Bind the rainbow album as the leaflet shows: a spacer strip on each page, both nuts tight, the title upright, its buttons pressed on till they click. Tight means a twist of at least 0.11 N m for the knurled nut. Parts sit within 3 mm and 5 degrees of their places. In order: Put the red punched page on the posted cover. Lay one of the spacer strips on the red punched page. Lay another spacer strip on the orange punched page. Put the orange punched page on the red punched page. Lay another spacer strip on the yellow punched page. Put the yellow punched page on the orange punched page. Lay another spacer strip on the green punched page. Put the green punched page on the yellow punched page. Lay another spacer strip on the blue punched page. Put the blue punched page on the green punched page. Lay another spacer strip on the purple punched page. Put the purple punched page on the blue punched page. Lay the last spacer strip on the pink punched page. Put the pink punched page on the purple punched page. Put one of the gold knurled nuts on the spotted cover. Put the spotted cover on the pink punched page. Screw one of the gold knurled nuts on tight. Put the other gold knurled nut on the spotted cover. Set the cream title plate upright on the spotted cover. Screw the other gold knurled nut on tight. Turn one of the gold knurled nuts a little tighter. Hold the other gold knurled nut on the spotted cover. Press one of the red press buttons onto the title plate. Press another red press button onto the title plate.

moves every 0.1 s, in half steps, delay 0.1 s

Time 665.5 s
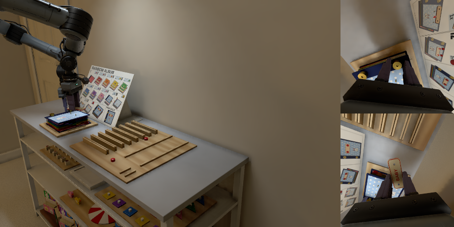C520 R385604558499600503474502403030e419507500 L360625613499600499597501522034e295521627

hold
L500500500500500500496
hold
L500500500500500500496
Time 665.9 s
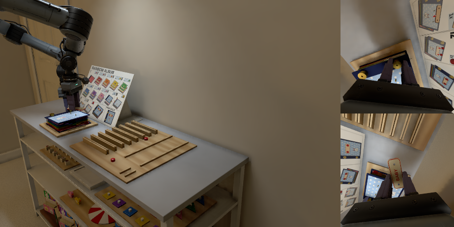C520 R385604558499600503474502403030e419507500 L360625613499600499597501522026e295521627

hold
L500500500500500500496
hold
L500500500500500500496
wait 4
L500500500500502500500
L500500500500504500500
L500500500500506500500
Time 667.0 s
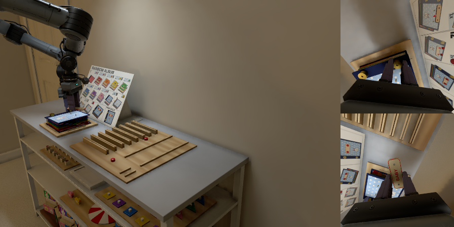C520 R385604558499600503474502403030e419507500 L360625613499600499598501522023e295521627

hold
hold
L502500500500504500500
L502500500500506500500
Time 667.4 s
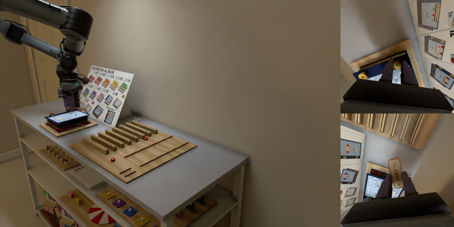C520 R385604558499600503474502403030e419507500 L360625613499600499598501519023e295521627

L502500500500506500500
hold
hold
L502500502500504500500
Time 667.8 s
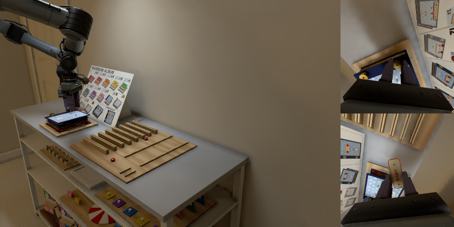C520 R385604558499600503474502403030e419507500 L360625612499600499599501517023e295521627

L500500502500506500500
L500500502500506498500
hold
L500500500500502500500
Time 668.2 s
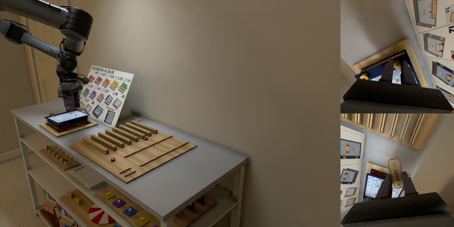C520 R385604558499600503474502403030e419507500 L360625613499600499599501513023e295521627

hold
hold
L500500500500506500500
L500500502500510500500
L500500500500510500500
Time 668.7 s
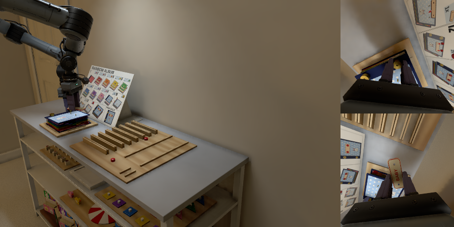C520 R385604558499600503474502403030e419507500 L360625613499600499599501510023e295520627

L500500500502508500500
hold
L500500500500502500500
hold
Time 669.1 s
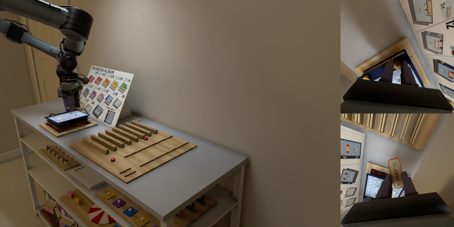C520 R385604558499600503474502403030e419507500 L360625613499600499600501505023e295520627

hold
L500500500500504500500
L500500500500508500500
L500500500500510500500
L500500500500508500500
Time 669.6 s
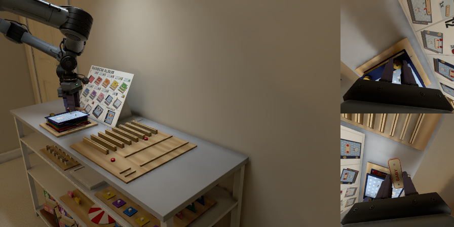C520 R385604558499600503474502403030e419507500 L360625613499600499600501502023e296520627

L500500500500506500500
hold
L500500500500500500506
hold
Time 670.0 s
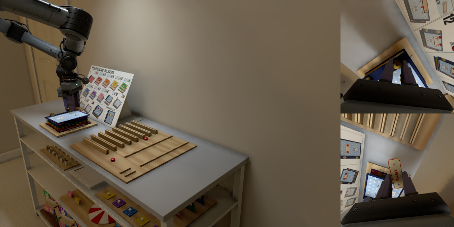C520 R385604558499600503474502403030e419507500 L360625613499600499600501498023e296520627

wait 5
L500500500500504500500
L502500500500508500500
L502500500500510500500
L502500500500508500500
hold
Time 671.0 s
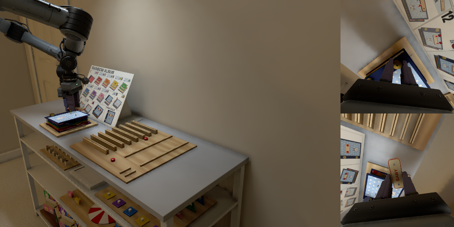C520 R385604558499600503474502403030e419507500 L360625612499600499600501493023e296519627

L502500500500502500500
L502500500500502500506
hold
hold
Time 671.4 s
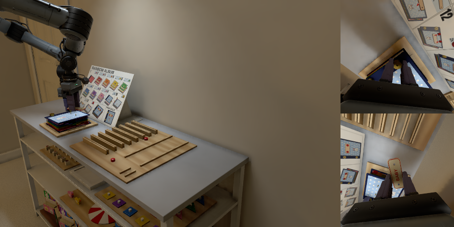C520 R385604558499600503474502403030e419507500 L360625612498600499600502491023e296519627

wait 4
L502500500500504498500
L502500500500508498500
L502500500500508500500
L502500500500508500500
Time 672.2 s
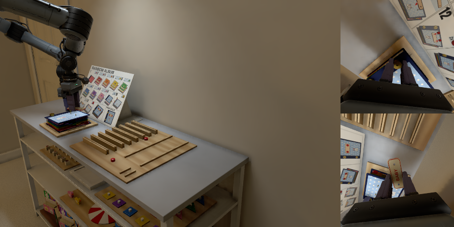C520 R385604558499600503474502403030e419507500 L360625612499600499599501488022e296519628

hold
L502500500500502500506
hold
hold
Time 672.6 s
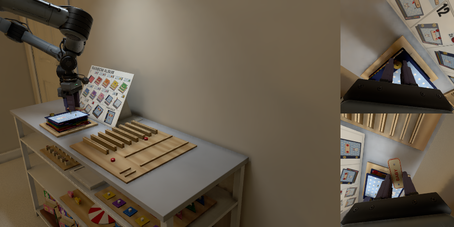C520 R385604558499600503474502403030e419507500 L360625612498600499599501484022e297519627

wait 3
L502500500500504500500
L502500500500508500500
L502500500500508498500
L502500500500508498506
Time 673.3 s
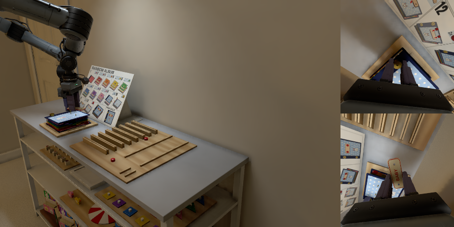C520 R385604558499600503474502403030e419507500 L360625612499600499598501480022e297518628

hold
hold
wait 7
L502500502500504500500
L502500502500508500500
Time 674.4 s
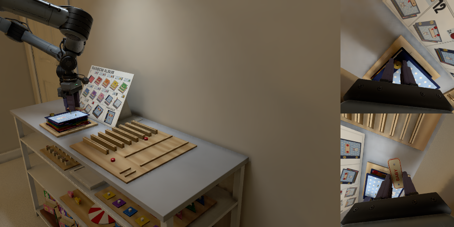C520 R385604558499600503474502403030e419507500 L360625612499600499597501477022e297518628

L502500502502510500500
L502498500502510500500
hold
hold
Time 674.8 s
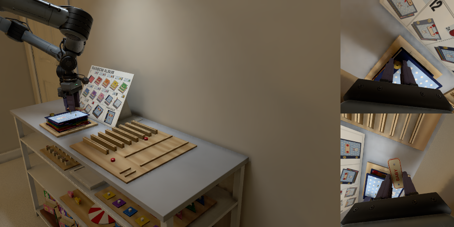C520 R385604558499600503474502403030e419507500 L360625612498600500596501472022e297518628

L502498500500502500518
hold
hold
hold
L498502500
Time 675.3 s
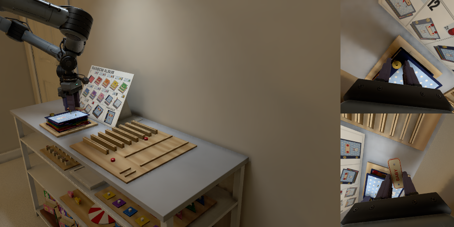C520 R385604558499600503474502403030e419507500 L360625612499600500596501471040e297517628

hold
hold
hold
L500492502
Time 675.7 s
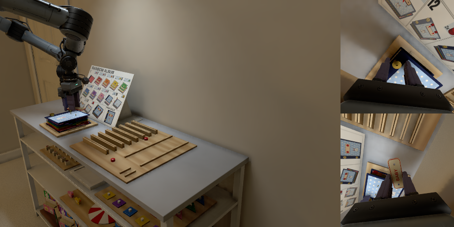C520 R385604558499600503474502403030e419507500 L360625612498600500596501471040e297518628

L500484502
L498478502500498500500
R500500502 L492474503500494500500
R495504510500504500500 L487474507500488500500e484484521
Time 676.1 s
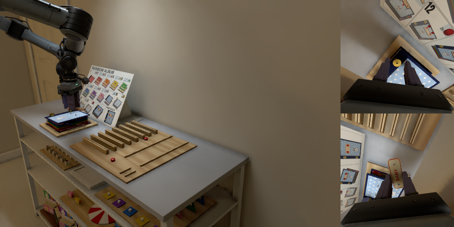C520 R385604558499600503474502403030e419507500 L360620613499600500596501473040e296516630

R490508521500510498500 L479474512500484500500
R484510527500514498500 L471476519500478500500
R483512532500516498500 L468476521500472500500
R483514536498518498500 L466476519498468500500
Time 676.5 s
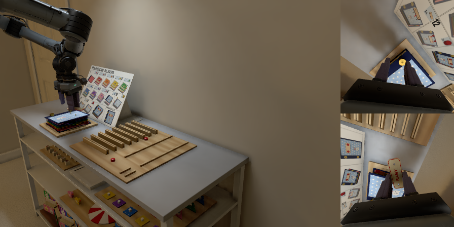C520 R382606563500600502465502406030e416509507 L354615616499600500599501490040e289513636

R481514540498518498500 L468476521498468500500
R480514542500518498500 L468478523500468500500
R480514542500520498500 L468478523500468500500
R479514540500520498500 L466478521500468500500
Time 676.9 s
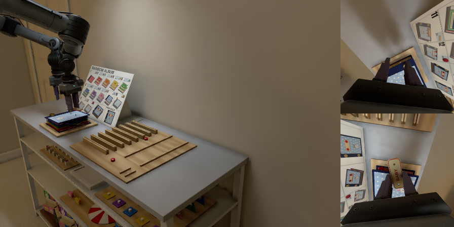C520 R378609572502600501451502413030e410513516 L346609621499600499599501515040e280512640

R480514542500520496500 L466478521500468500500
R480512542498520496500 L466478521500470500500e467478519
R480512542498520498500 L468478521500470500500e472470521
R482512542500518498500 L471480519498474500500e473478516
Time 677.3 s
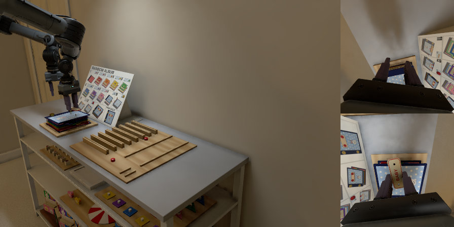C520 R373612582504600499438502421030e402516526 L338604626500600500592500539040e272508644

R481514538500516498500 L475484512498478502500
R483516534500514498500 L483488510500484502500
R484516529500512498500 L493494507500492500500
R488514523500508498500 L496498502
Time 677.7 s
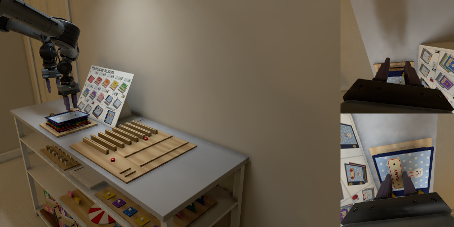C520 R369616590505600498430502429030e394518534 L334601629500600499587501550040e268506646

R490514519500504498500
R493512513500502500500 L500500500500500500500
R497510508 L502500500
R500506504
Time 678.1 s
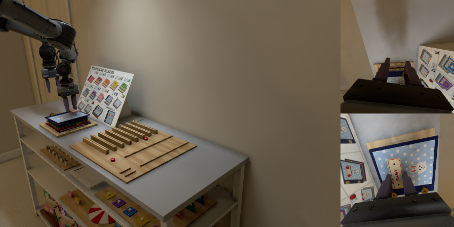C520 R367619593506600498428502430030e390519537 L334601629500600499587501550040e268506646

R498504502
hold
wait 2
R500502502
R502504502
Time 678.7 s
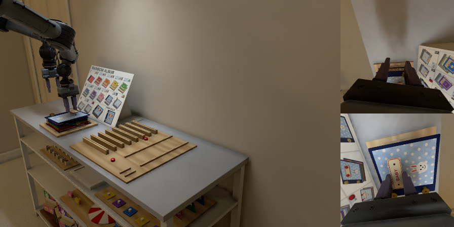C520 R367619593505600498428502430030e389519537 L334601629500600499587501550040e268506646

R502504502
R502506500
R500506500
R500506500
